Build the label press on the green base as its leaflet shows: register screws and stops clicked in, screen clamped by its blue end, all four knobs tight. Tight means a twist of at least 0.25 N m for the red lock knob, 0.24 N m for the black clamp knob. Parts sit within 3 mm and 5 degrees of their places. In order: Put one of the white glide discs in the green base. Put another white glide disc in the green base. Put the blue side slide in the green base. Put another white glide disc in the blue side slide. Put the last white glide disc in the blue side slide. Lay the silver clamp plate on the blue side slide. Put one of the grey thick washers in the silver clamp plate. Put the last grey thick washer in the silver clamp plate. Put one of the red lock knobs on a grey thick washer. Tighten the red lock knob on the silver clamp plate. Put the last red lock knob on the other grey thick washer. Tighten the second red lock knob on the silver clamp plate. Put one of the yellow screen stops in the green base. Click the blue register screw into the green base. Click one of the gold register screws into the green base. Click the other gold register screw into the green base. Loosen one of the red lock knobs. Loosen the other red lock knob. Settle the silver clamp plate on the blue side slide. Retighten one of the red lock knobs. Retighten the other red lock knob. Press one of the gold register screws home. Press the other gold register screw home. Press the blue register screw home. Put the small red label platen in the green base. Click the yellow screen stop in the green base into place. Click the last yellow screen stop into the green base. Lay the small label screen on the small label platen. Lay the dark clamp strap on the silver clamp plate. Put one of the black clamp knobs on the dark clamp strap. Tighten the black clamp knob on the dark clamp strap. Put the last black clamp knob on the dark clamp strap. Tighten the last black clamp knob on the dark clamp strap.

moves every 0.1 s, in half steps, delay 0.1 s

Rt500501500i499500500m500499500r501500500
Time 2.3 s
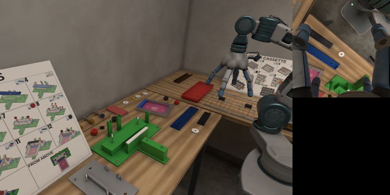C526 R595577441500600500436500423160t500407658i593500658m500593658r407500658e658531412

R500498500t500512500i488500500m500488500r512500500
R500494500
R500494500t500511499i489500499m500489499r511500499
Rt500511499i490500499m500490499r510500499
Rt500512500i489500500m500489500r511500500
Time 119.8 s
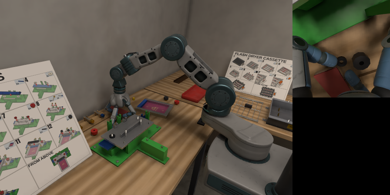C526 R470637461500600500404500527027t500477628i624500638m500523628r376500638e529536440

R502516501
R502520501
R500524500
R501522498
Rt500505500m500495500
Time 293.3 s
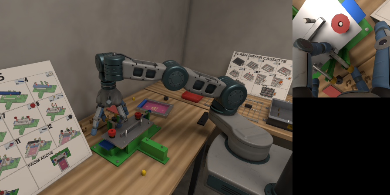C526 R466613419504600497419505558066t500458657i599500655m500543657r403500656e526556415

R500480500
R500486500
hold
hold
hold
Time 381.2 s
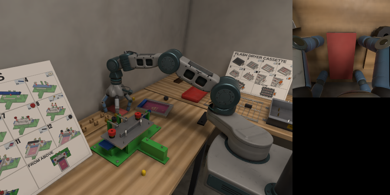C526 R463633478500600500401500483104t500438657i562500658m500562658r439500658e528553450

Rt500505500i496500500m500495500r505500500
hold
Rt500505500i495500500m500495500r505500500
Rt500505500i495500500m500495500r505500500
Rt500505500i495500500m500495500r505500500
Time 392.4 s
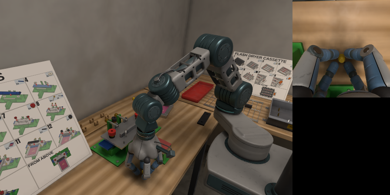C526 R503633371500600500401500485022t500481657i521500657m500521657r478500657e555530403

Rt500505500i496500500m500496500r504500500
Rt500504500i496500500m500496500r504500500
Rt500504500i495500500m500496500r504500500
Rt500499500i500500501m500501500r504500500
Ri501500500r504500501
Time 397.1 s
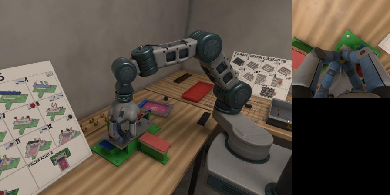C526 R483611390500600500432500573011t500487657i515500658m500516657r485500657e549529413

R500510500m498486492r508500496
R502510501m498486493
R502510501t499508497m497486493
Rt499508497m497486493
Rt499508496m497486492
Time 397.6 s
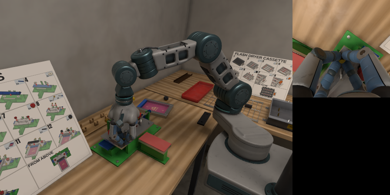C526 R483614391500600500432500573011t500487657i515500658m500516657r485500657e549529413

Rt499508496m497486493
Rt499508496m497486493
R500500500t499509495i485500492m497483491r510500495
R500504500t499514492i478501487m497476486r517501491
R500508500t499515491i476501485m497475485r518501490
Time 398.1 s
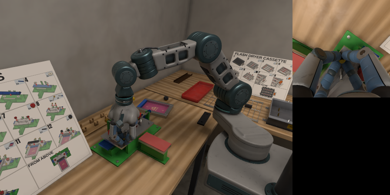C526 R483614391500600500432500573010t500487657i515500658m500517657r486500657e549529413

R500510500t499515492m497475485
R500514500t499516490i474501483m497472482r521501487
R500516500t499518489i472501481m497469479r524501485
R500520500t499520488i469501479m497467477r527501483
R500522500t499520488i469501479m497467477r527501483
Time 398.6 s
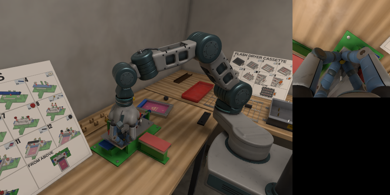C526 R483615391500600500432500573009t500488656i514500657m500516657r486500656e549530413

R498500499500500500500i470500479m500469479r529500480
R500500500
hold
hold
hold
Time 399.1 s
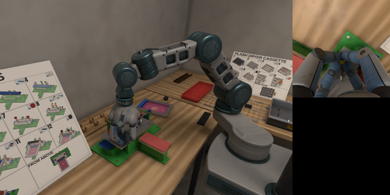C526 R483615391499600500432500573009t500488656i514500657m500516657r486500656e549529413

hold
Rt500517490i474500483m500472483r525500484
R500502500501500498500t500507496i488500494m500488494r511500494
Rt500499500i501500500m500501500r499500500
Rt500497500i503500500m500503500r497500500
Rt500496500i504500500m500504500r496500500
Rt500492500i507500500m500507500r493500500
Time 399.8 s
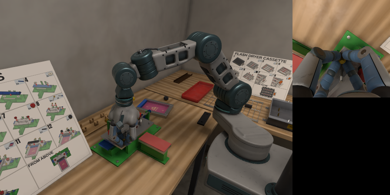C526 R483615391500600500432500573015t500485657i517500657m500519657r484500657e549529413

Rt500492501i507500500
Rt500495501i507500501m500506501
Rm500505501r498500501
R499484502m500504500
R500462504i503500500m500503500
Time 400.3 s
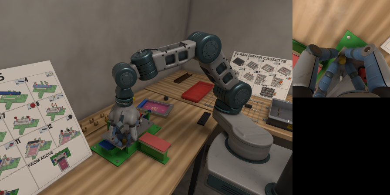C526 R483615391500600500432500573030t500477657i524500657m500526658r477500657e549529413

R500446529i499500500m500497500
R503444559i498500500m500496500
R504460590500504500500m500496500
R504480612500508500500t500497500i501500500m500501500r498500500
R505496622500512500500m500501500
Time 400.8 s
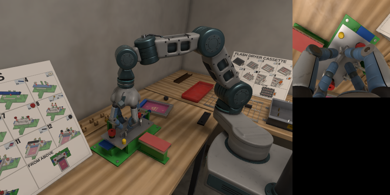C526 R483603405500600500433500575028t500477657i524500658m500524657r477500658e553525418

R503506624502514501500
R502514623503516502500e509510541
R503518621503518502500e504516541
R505518622501518503500e503516547
R503518621501518503500e500518548
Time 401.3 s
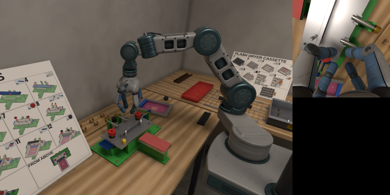C526 R484606438499600501444498583032t500474658i526500658m500525657r475500658e555526431

R502520623502520504500
R503522621502520504500
R503520621502520504500
R503520621503518502500
R503520621503518502500
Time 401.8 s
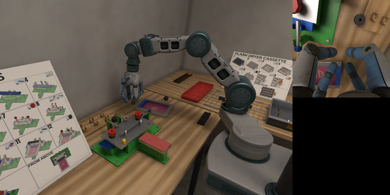C526 R484611471496600502460496592032t500474658i526500658m500525657r475500658e554532444

R503520621501516503500
R503520621501514503500
R501524620502514504500e479552558
R502526611503510502500
R503530602502506501500
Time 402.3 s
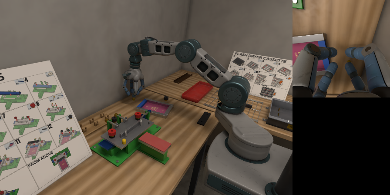C526 R485617503495600503473496596032t500474658i526500658m500525657r475500658e548542459

R501534577
R499536549
R498522522
R498508506
hold
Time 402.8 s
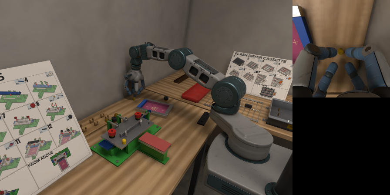C526 R485624518495600503475495597032t500474658i526500658m500525657r475500658e543554469

hold
R500514500
R500528500
R500532500
R501526498
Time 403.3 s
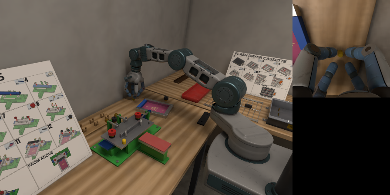C526 R485628518495600504475495597032t500474658i526500658m500525657r475500658e543555469

R499520497
R500514500
R499510502
R500506500
hold
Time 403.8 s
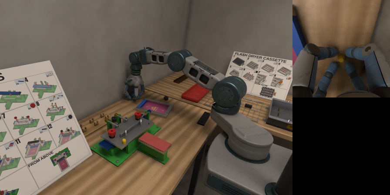C526 R485632518495600504475495597032t500474658i526500658m500525657r475500658e542556469

R500500500
hold
Rt500505500i495500500m500495500r506500500
hold
Rt500505500i495500500m500495500r506500500
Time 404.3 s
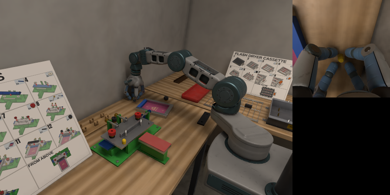C526 R485633518495600504475495597027t500477658i523500658m500523658r477500658e543556469

Rt500505500i495500500m500495500r506500500
Rt500505500i495500500m500495500r506500500
Rt500505500i495500500m500495500r506500500
Rt500505500i495500500m500495500r506500500
Rt500501499i499500499m500499499r502500499
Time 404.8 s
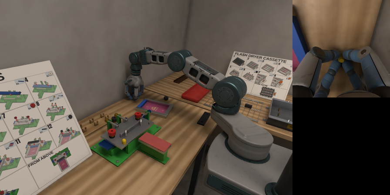C526 R485633518495600504475495597014t500484658i517500658m500516658r485500658e542556469

Rt500505497i492500496m500493496r508500495
R500502500t500509495i486500492m500487492r514500491
Rt500511494i482500490m500483491r518500490
hold
hold
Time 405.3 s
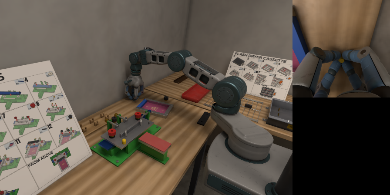C526 R485633518495600504475495597010t500485657i516500657m500515657r487500657e542557469

hold
R504492479
R510484454e529468478
R518474428502504501500
R523468410500508500500
